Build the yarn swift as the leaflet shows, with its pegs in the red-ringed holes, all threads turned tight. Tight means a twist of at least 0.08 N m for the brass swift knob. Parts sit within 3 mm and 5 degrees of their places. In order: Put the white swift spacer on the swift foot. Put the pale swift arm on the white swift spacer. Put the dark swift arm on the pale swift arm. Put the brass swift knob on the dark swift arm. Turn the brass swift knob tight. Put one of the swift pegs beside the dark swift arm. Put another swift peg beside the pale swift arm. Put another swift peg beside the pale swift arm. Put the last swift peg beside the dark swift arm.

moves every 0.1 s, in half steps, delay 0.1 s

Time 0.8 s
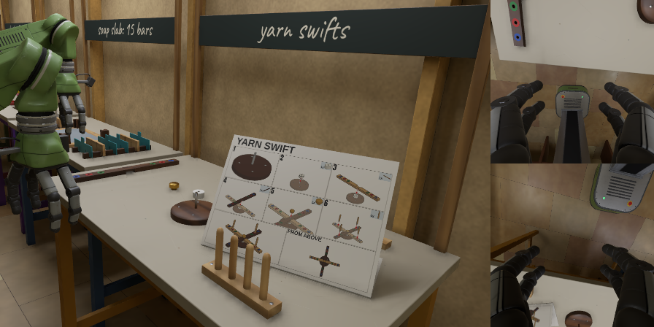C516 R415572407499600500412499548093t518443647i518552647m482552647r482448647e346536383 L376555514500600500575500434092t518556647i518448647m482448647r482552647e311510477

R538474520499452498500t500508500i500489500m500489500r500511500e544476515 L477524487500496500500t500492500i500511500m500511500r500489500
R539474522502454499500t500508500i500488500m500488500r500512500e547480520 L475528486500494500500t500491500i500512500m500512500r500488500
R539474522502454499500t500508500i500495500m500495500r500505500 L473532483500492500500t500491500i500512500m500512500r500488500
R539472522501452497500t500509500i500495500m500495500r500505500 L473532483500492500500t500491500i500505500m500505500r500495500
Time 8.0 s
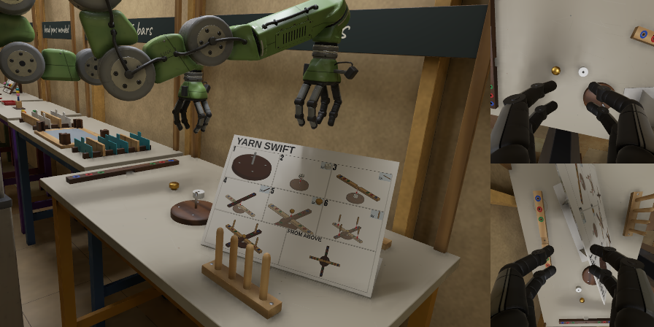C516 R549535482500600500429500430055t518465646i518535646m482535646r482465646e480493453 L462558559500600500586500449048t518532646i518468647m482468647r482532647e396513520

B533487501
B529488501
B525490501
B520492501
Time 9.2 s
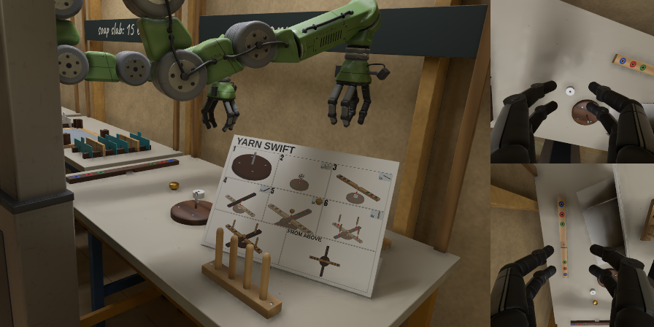C516 R569534494500600500429500430055t518465646i518535646m482535646r482465646e501493465 L482558570500600500586500449048t518532646i518468647m482468647r482532647e417513531

hold
hold
hold
hold
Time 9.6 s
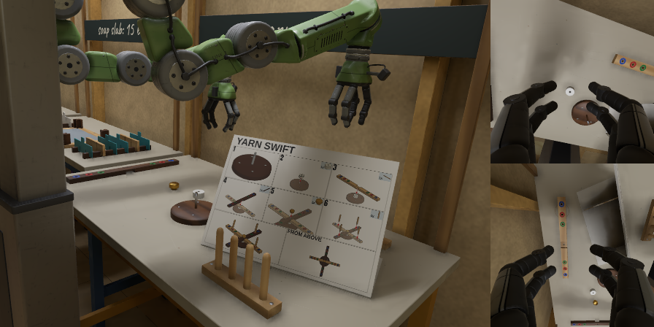C516 R570535495500600500429500430055t518465646i518535646m482535646r482465646e501493465 L482558570500600500586500449048t518532646i518468647m482468647r482532647e417513531

L493508495500498500500
L490520490500496500500
L485540481500492500500
L479560473500486500500
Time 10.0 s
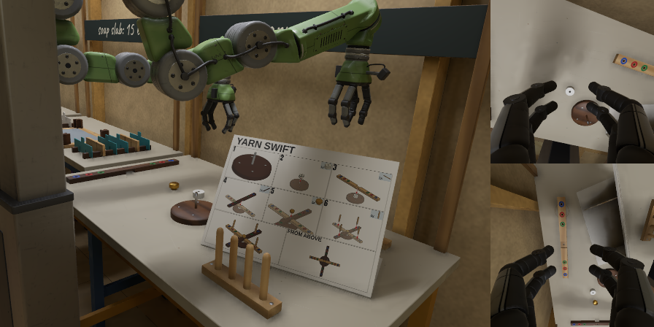C516 R570535494500600500429500430055t518465646i518535646m482535646r482465646e501493465 L481560569500600500587500451048t518532646i518468647m482468647r482532647e416515531

L473580467500482500500
L469590460500480500500
L468592456500482500500
L466592457501484497500
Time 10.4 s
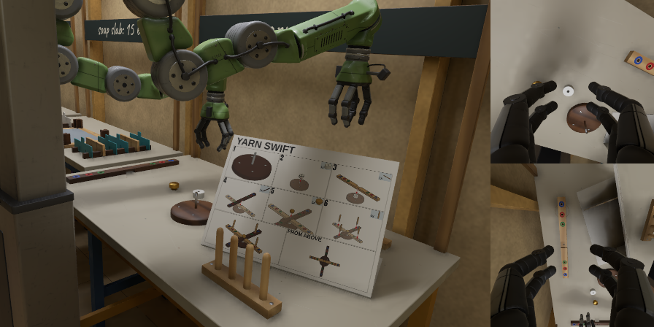C516 R570535494500600500429500430055t518465646i518535646m482535646r482465646e501493465 L477576562500600500592500462048t518532646i518468647m482468647r482532647e410526525

L467588459501488497500
L470582461500492500500
L477570469500496500500
L482556478500496500500
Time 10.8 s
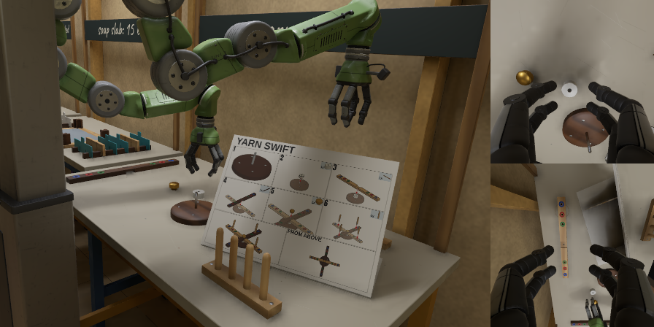C516 R570534494500600500429500430055t518465646i518535646m482535646r482465646e501493465 L470598553500600500596500471048t518532646i518468647m482468647r482532647e400537518

L488536486
L492524493
L496514497
L497506499
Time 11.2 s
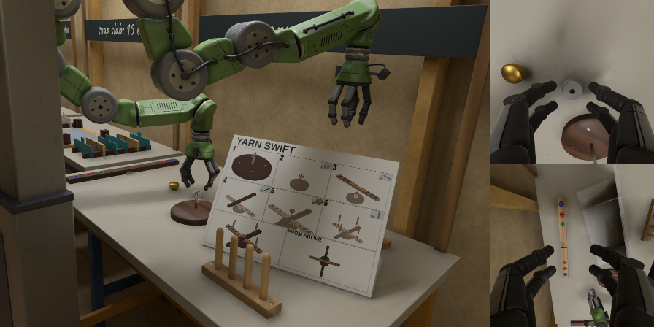C516 R570535494500600500429500430055t518465646i518535646m482535646r482465646e501493465 L468605550500600500596501473048t518532646i518468647m482468647r482532647e398539517

hold
hold
hold
L497504499t500495500i500505500m500505500r500495500
L497508499
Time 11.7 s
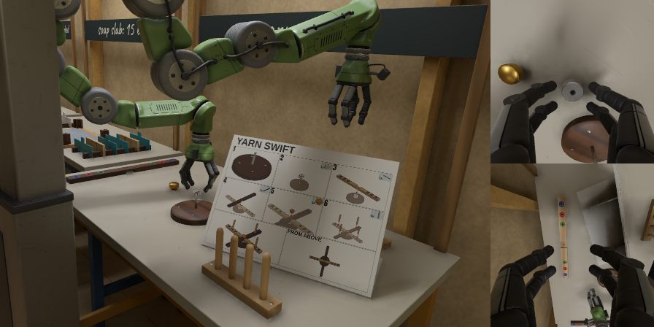C516 R570535494500600500429500430055t518465646i518535646m482535646r482465646e501493465 L468606550500600500596500472048t518532646i518468647m482468647r482532647e398540517

L497512499t500495500i500505500m500505500r500495500
L499516498499500498500t500495500i500506500m500506500r500494500
L499520498t500495500i500506500m500506500r500494500
L497522499t500495500i500506500m500506500r500494500
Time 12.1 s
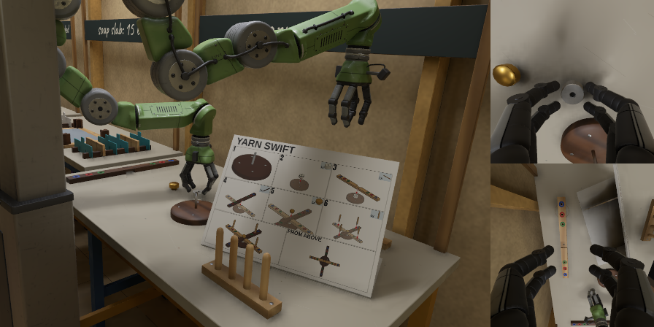C516 R570535494500600500429500430055t518465646i518535646m482535646r482465646e501493465 L468609550500600500596500472034t518525646i518475647m482475647r482525647e398541517

L496516502t500495500i500506500m500506500r500494500
L498510501t500495500i500506500m500506500r500494500
L497504499t500495500i500506500m500506500r500494500
Lt500495500i500501500m500503500r500499500
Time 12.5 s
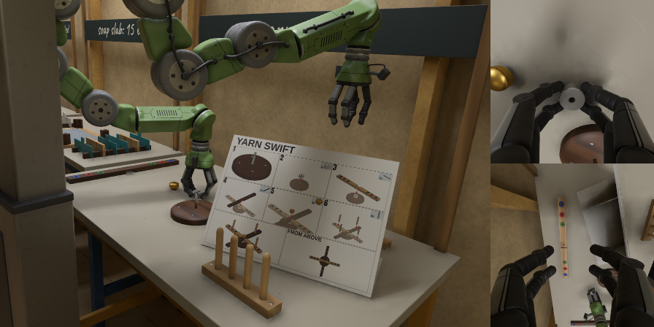C516 R570535494500600500429500430055t518465646i518535646m482535646r482465646e501493465 L468613550500600500596500473022t518519646i518481647m482481647r482519647e398541517

Lt500498499i500504498m500504498r500496498
Lt500495498i500509496m500509496r500490496
Lt500492497i500514495m500514495r500485495
Lt500492497i500514495m500513495r500486495
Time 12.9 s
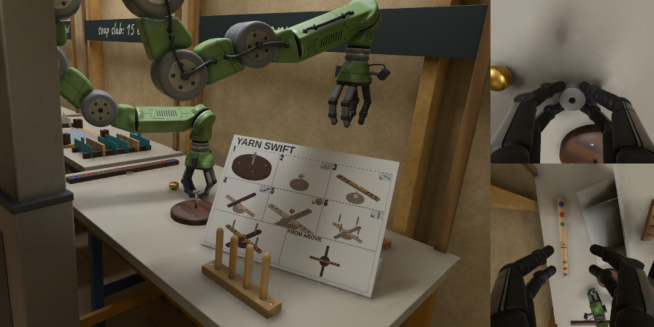C516 R570535494500600500429500430055t518465646i518535646m482535646r482465646e501493465 L468613550500600500596500473019t519518646i518483646m482483646r482518646e398541517

hold
hold
L498488501
L499476498i500512496
L500462491500494500500
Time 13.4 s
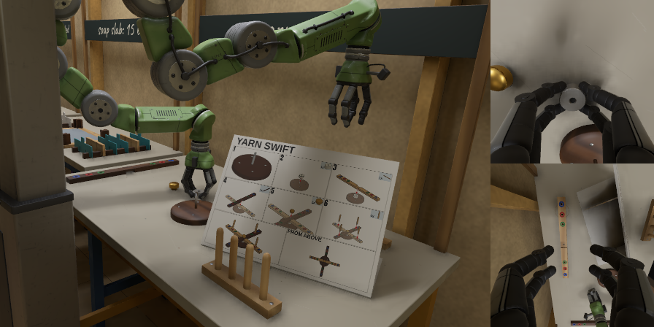C516 R570535494500600500429500430055t518465646i518535646m482535646r482465646e501493465 L468611550500600500596500473017t519517646i518483646m482484646r482517646e398541517

L498452479500486500500
L501446463500478500500
L501446447500470500500
L504448432500464500500
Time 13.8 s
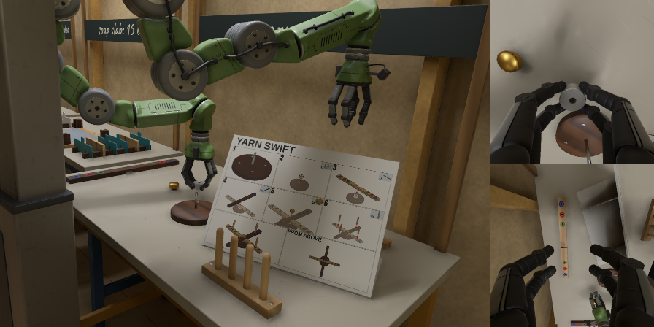C516 R570535494500600500429500430055t518465646i518535646m482535646r482465646e501493465 L468603546501600500598499482017t519517646i518483646m482484646r482517646e396540515

L505452420498462501500
L505462420498464501500
L503474426498464501500
L502484436498462501500
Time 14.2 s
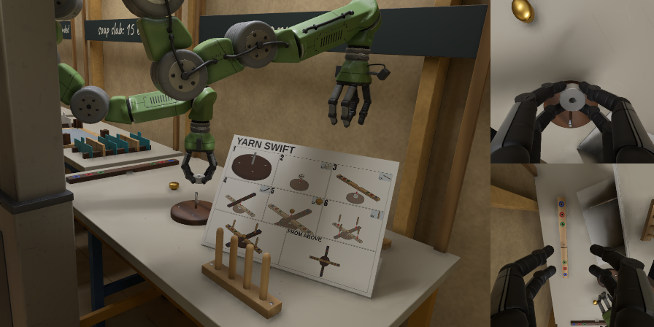C516 R570535494500600500429500430055t518465646i518535646m482535646r482465646e501493465 L470593530501600501600499509017t519517646i518483646m482484646r482517646e394538512

L500490448498464501500
L498494458498468501500
L498498467500472500500
L498502474500476500500
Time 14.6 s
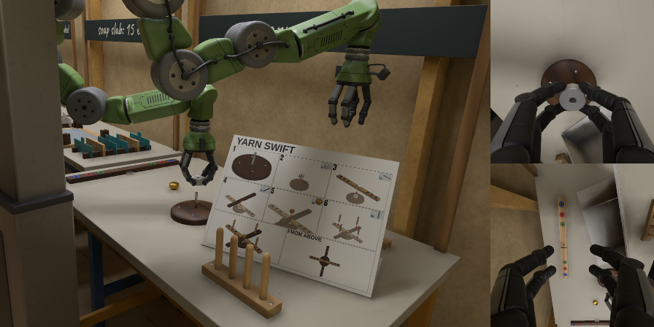C516 R570535494500600500429500430055t518465646i518535646m482535646r482465646e501493465 L470590518500600500594500535017t519517646i518483646m482484646r482517646e394539509

L499506480499482498500
L498510488497490499500
L497512495498496501500
L497510499500498500500
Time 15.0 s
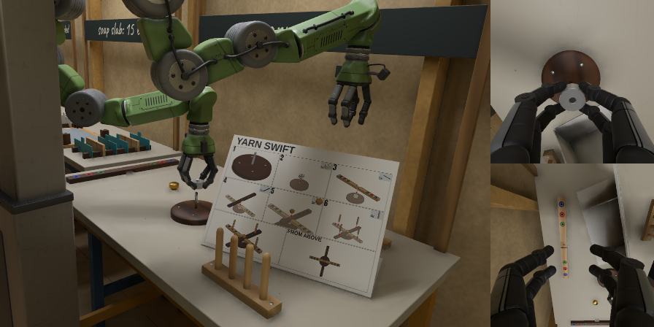C516 R570535494500600500429500430055t518465646i518535646m482535646r482465646e501493465 L471592513500600500588500548017t519517646i518483646m482484646r482517646e394540509

L497506499
L497502499
L497500499
hold
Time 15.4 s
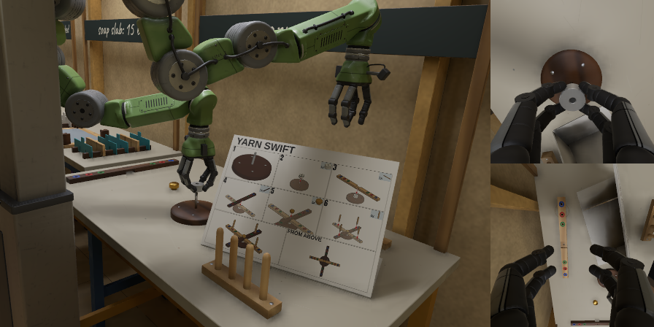C516 R570535494500600500429500430055t518465646i518535646m482535646r482465646e501493465 L471593513500600500588500548017t519517646i518483646m482484646r482517646e394541509

Lt499492497i501512496m501511497
hold
hold
hold
hold
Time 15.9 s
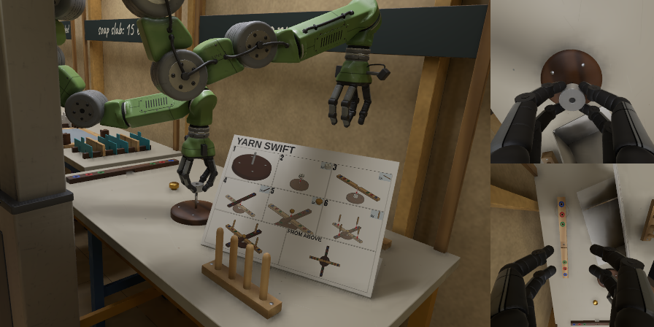C516 R570535494500600500429500430055t518465646i518535646m482535646r482465646e501493465 L471593513500600500588500548017t519517646i518483646m482484647r482517646e394541508

L495500496
hold
L496500497
L497502499
L497506499i501512496m501512496r501487496
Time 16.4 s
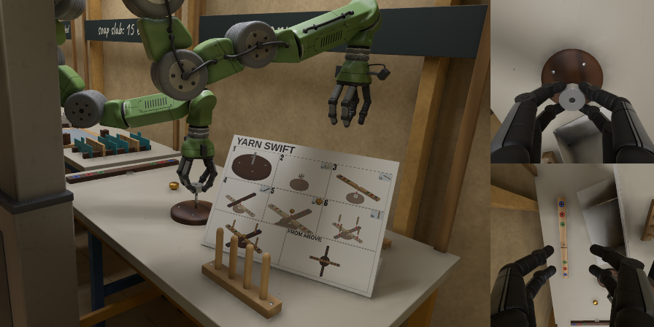C516 R570535494500600500429500430055t518465646i518535646m482535646r482465646e501493465 L470594512500600500588500548017t519517646i518483646m482484647r482517646e394541508

L497508499
L497510499
L497510499
L497510499
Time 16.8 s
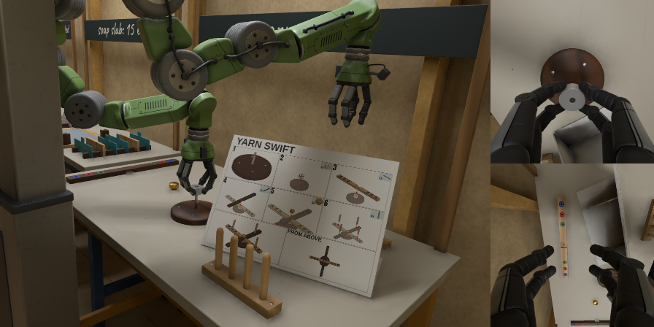C516 R570535494500600500429500430055t518465646i518535646m482535646r482465646e501493465 L470596512500600500588500548017t519517646i518483646m482484647r482516647e393542508

L497510499
L498510501
L496510502
L496510500
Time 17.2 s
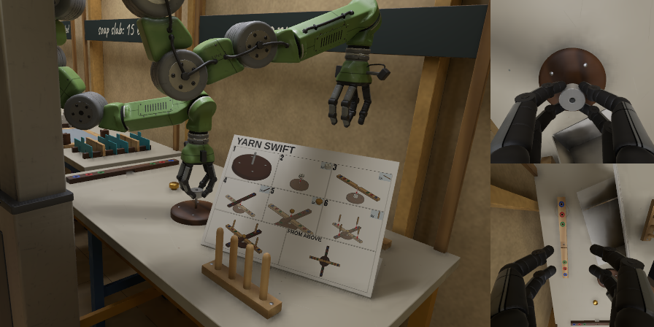C516 R570535494500600500429500430055t518465646i518535646m482535646r482465646e501493465 L470598512500600500588500548017t519517646i518483646m482484647r482516647e393542508

L497510499
L497510499
L497510499
L497510499
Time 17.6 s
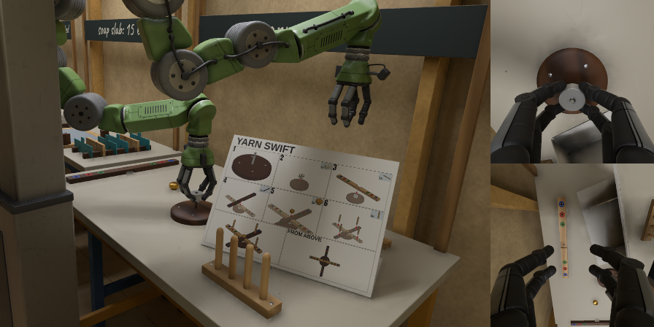C516 R570535494500600500429500430055t518465646i518535646m482535646r482465646e501493465 L470600512500600500588500548017t519517646i518483646m482484647r482516647e393543508

L498508501
L498508501
L497510499
L497510499
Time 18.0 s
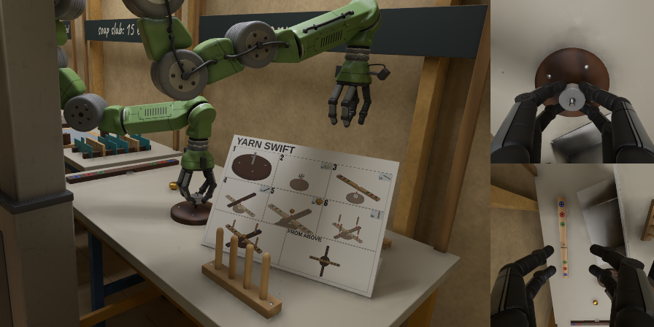C516 R570535494500600500429500430055t518465646i518535646m482535646r482465646e501493465 L470603512500600500588500548017t519517646i518483646m482484647r482516647e393544508

L497510499
L496510500
L496510500
L498510501
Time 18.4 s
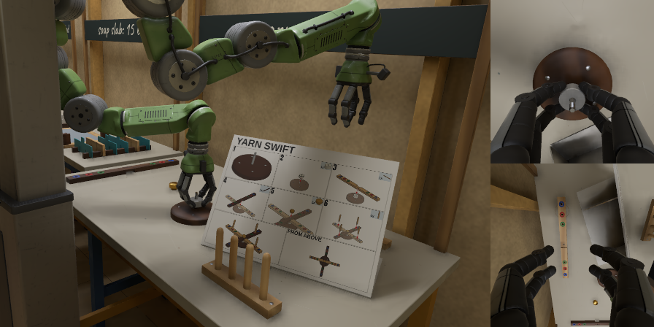C516 R570535494500600500429500430055t518465646i518535646m482535646r482465646e501493465 L470605512500600500588500548017t519517646i518483646m482484647r482516647e393544508

L497508499
L497504499i501512496m501512495r501488495
L497502499
hold
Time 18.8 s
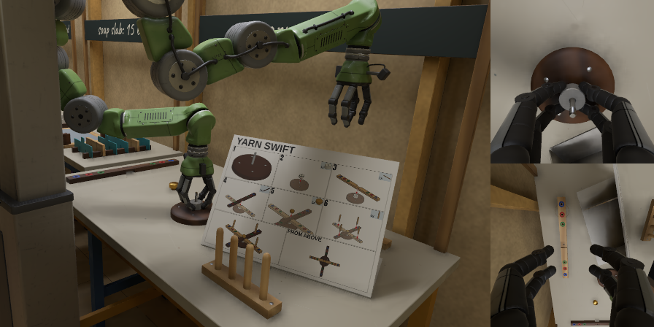C516 R570535494500600500429500430055t518465646i518535646m482535646r482465646e501493465 L470607512500600500588500548017t519517646i518483646m482484647r482516647e393545508

hold
R496508505 L498498501t500494498i501509497m501509497r501491497
R492522511 Lt500498499i500503499m500503499r500497499
R488544520 L498496501t500501500i500499500m500499500r500501500
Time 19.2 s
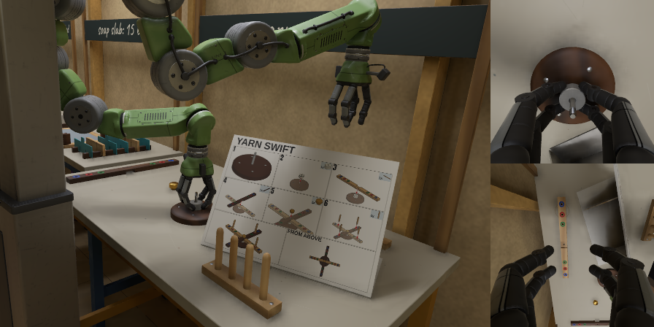C516 R570535495500600500429500430055t518465646i518535646m482535646r482465646e501494465 L470607512500600500588500548018t519517646i518483646m482484646r482517646e393545508

R485562531500502500500 Lt500501500i500499500m500499500r500501500
R480580538 L497488499t500502500i500498500m500498500r500501500
R473592544 L497476499t500502500i500498500m500498500r500502500
R473596546 L496460500500498500500t500506500i500494500m500493500r500506500
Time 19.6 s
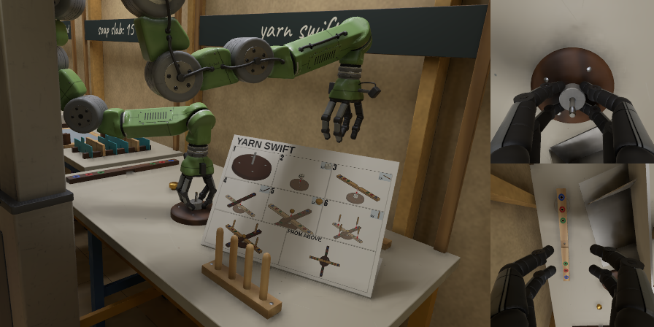C516 R567548501500600500428500430055t518465646i518535646m482535646r482465646e500503467 L470606512500600500588500548021t519519646i518481647m482482647r482518647e393544508

R474594548 L491450505500496500500t499513500i500487500m500486500r500514500
R474594545 L484444517500486500500t499516500i500484500m500483500r500519499
R475596547 L473444530500476500500t500511500i500488500m500488500r500513500
R475596547 L462456543501468502500i500494500r500506500
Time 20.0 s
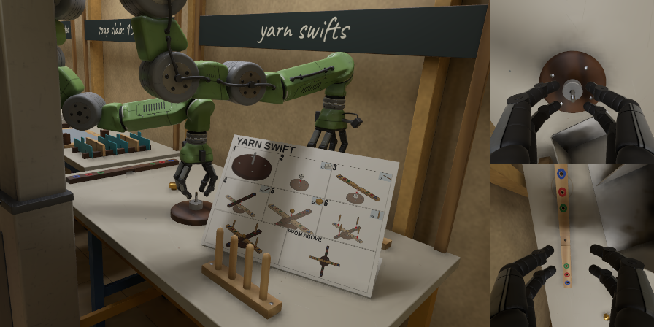C516 R562570511499600500428499430055t518465646i518535646m482535646r482465646e497515471 L469596514501600500585500553045t518531646i518470647m482470647r482530647e392542509

R475594547 L452472555501464502500
R478590544 L443492567501462502500r500499500
R479586541 L437510572501462502500
R484572534 L432520577500462500500
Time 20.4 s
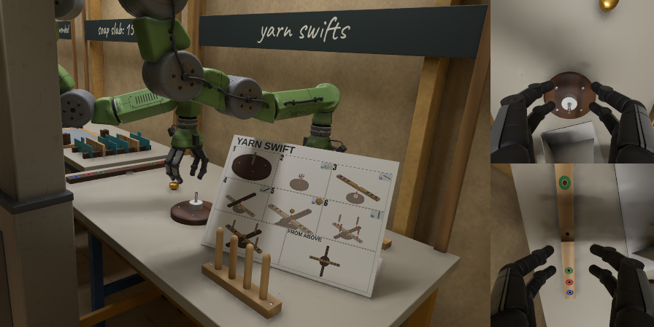C516 R557591521499600500428499430055t518465646i518535646m482535646r482465646e496523475 L459590526500600500569500573055t519536646i518465647m482464647r482536647e385541509

R488556524 L431522580501462502500
R491538514 L432520581501462502500
R494524506 L435516582503464501500
R498512501 L438512576503466501500
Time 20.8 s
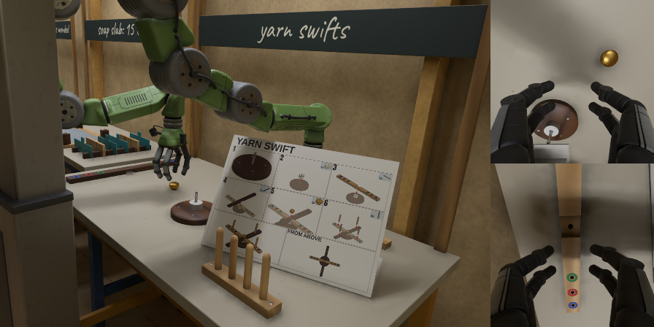C516 R555604527500600500428499430055t518465646i518535646m482535646r482465646e496526479 L445594543500600499545500589055t519536646i518465647m482464647r482536647e377543508

L445508568501468502500
R499500498 L455506556501474502500
L464502544503480501500
L478500530503486501500
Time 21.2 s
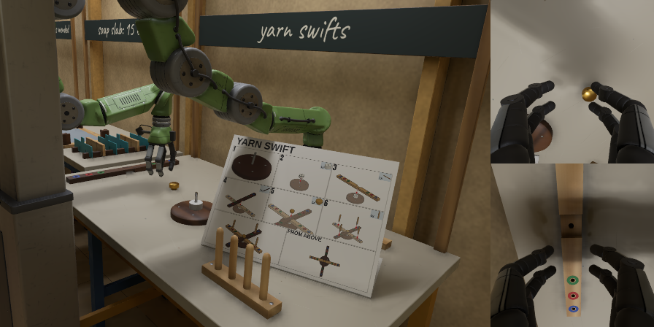C516 R555606527500600500428500430055t518465646i518535646m482535646r482465646e496526479 L434596558500600499524501597055t519536646i518465647m482464647r482536647e377543507

L486500516501492502500
L492500506500496500500
hold
hold
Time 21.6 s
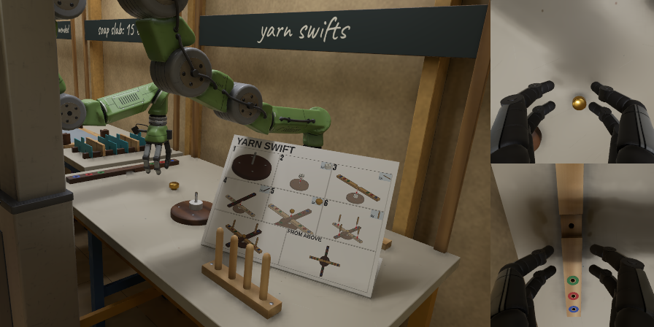C516 R555606527500600500428500430055t518465646i518535646m482535646r482465646e496527479 L430596562500600500516500599055t519536646i518465647m482464647r482536647e377543507

hold
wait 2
R499500498
hold
hold
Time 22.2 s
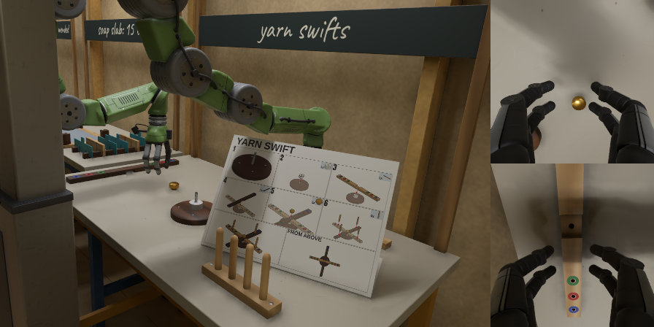C516 R555606527500600500428500430055t518465646i518535646m482535646r482465646e496526479 L430596562500600500516500599055t519536646i518465647m482464647r482536647e377543507

hold
R497502499t500505500i500495500m500495500r500505500 L499500498
R497506499
R497512499t500505500i500495500m500495500r500505500 L500498500
R499516498t500505500i500495500m500495500r500505500 L500498500
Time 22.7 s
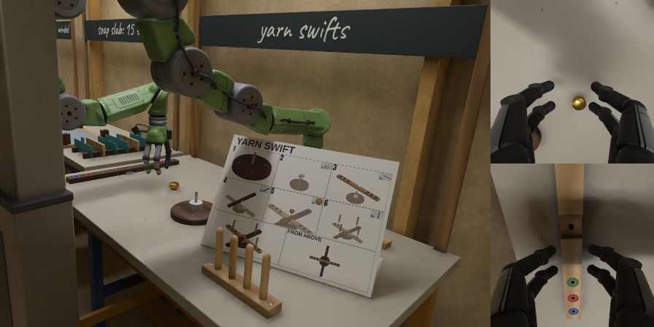C516 R555607527500600500428500430047t518469647i518532647m482532647r482468647e496527479 L431596562500600500516500599055t519536646i518465647m482464647r482536647e377544507

R499520498t500505500i500495500m500495500r500505500
R497520499t500505500i500495500m500495500r500505500
R497514499t500505500i500495500m500495500r500505500
R497508499t500505500i500495500m500495500r500505500
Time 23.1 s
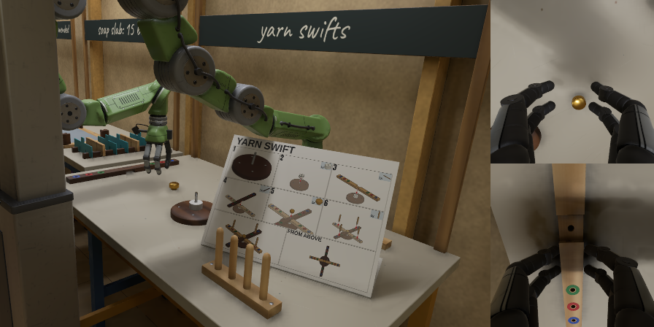C516 R555612527500600500428500430036t518474647i518526646m482526646r482474646e497527480 L431596562500600500516500599055t519536646i518465647m482464647r482536647e377543507

R497506499t500499500i500499500m500495500r500505500
Rt500506498i500491498m500491498r500508498
Rt500518493i500474490m500475490r500525490
R499500498t500529487i500460480m500461480r500539480
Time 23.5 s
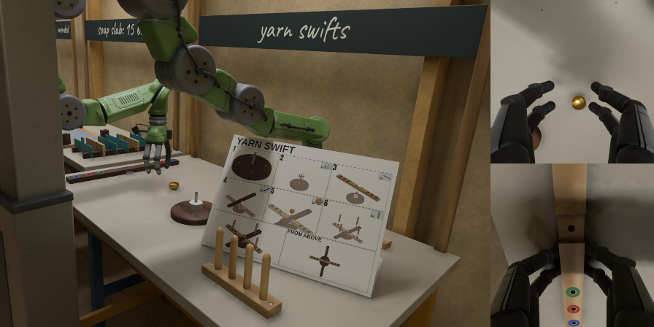C516 R555613527500600500428500430031t518476646i518523646m482523646r482476646e498527480 L431596562500600500516500599055t519536646i518465647m482464647r482536647e377543507

Rt500531485i500458477m500458477r500543476
Rr500542477
Rr500541477
hold
R499496498
R499488498
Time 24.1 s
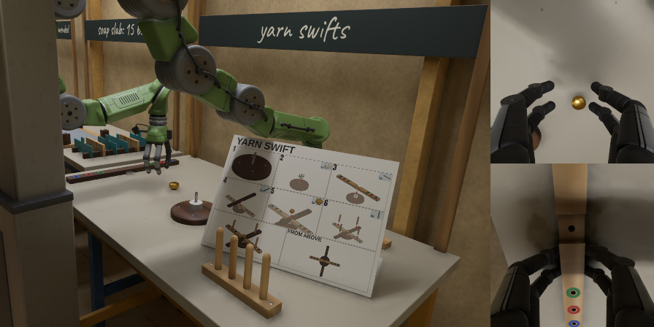C516 R555613527500600500428500430029t518478646i518523646m482523646r482478646e498527480 L431596562500600500516500599055t519536646i518465647m482464647r482536647e377543507

R497474499
R495452498
R487432498
R471416497497498499500
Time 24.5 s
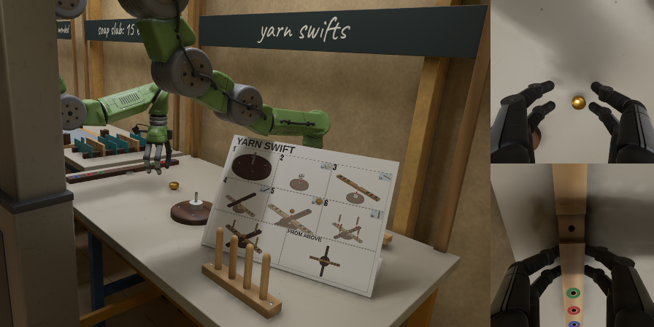C516 R555606527500600501428500430029t518478646i518523646m482523646r482478646e496527479 L431596562500600500516500599055t519536646i518465647m482464647r482536647e377543507

R455410497497496499500
R435420496498492501500e454490482 Le501502502
R418434496498488501500
R406454494498486501500
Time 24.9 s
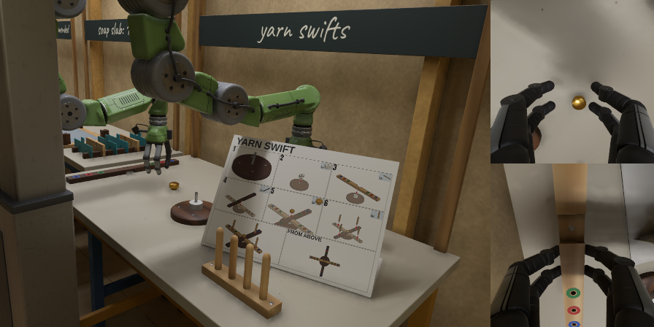C516 R544589526500600500431500427029t518478646i518523646m482523646r482478646e488527475 L431596562500600500516500599055t519536646i518465647m482464647r482536647e377544507

R399472493498482501500
R395490490498476501500
R393504487498472501500
R394514484498472501500
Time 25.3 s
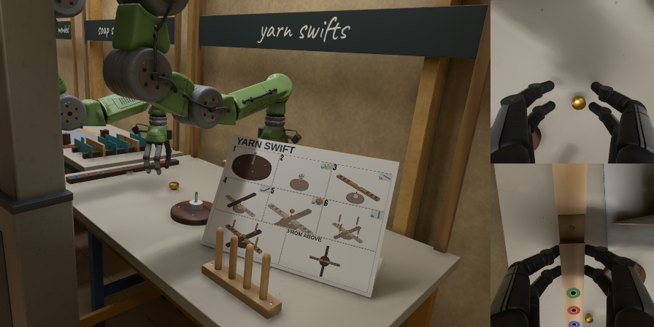C516 R522584525501600500443500418029t518478646i518523646m482523646r482478646e474529467 L431596562500600500516500599055t519536646i518465647m482464647r482536647e377544507

R395514481498472501500
R395510481501474502500
R394508480501474502500
R394508480498474501500
